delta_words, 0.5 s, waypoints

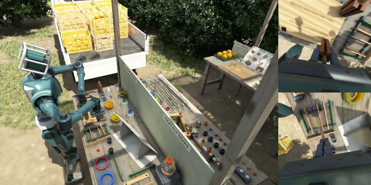R -335 1084 1031, -1 100 0, 91 1 41, 5. L -506 1167 1226, 0 100 0, 53 0 -85, 30. Base. Camera 1297, 0 61 79, 100 0 0

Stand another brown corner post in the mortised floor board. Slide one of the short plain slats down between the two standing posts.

R right 0 close 5 L left 8 down 6 near 35 cw 7 close 29 B500500500
